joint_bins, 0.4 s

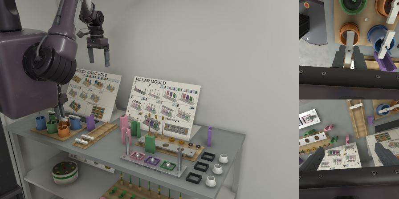R joints 148 -13 -135 84 -29 61 -161, 471 85 421, 0 0 -100, 0 100 0, 110. L joints 63 79 -90 125 -64 -15 52, 326 279 120, 2 -12 -99, 98 20 0, 18. Torso joints 873. Base. Camera -325 -970 729, 69 63 -37, 67 -75 -3

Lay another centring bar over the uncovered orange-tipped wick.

128 128 128 128 128 128 128 255 118 122 123 118 141 122 119 28 128 128 128 128
